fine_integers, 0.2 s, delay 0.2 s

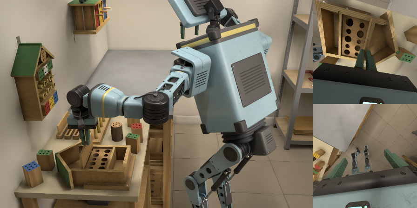R 399 -165 1175, 0 0 -100, 0 -100 0, 110. L 186 702 931, -2 -1 -100, 73 69 -2, 8. Base. Camera -837 1251 1665, 66 -61 -45, -68 -73 -1
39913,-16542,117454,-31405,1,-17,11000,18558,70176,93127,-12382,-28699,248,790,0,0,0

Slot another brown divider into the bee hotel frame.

39884,-16566,117435,-31402,2,-19,11000,18483,70176,92363,-12374,-28708,232,0,3,0,0
